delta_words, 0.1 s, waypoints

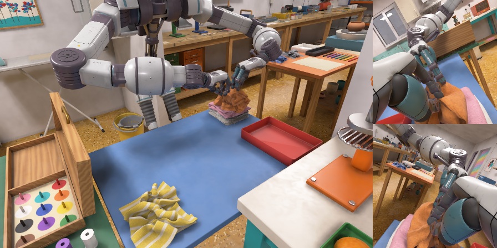R 147 445 1025, 28 88 39, 77 -45 46, 0, tips 21 57 150, 31 68 155, 5 67 155. L 232 438 1073, -39 90 -18, 67 42 61, 0, tips 22 -54 151, 34 -69 154, 5 -67 153. Base. Camera 585, -2 51 86, 100 5 0

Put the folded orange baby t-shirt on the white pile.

R left 5 down 1 away 9 tipnear 1t505525488i498477489m501490494 L left 5 away 9 tipaway 0t504473487i495521490m501508496 B499500500
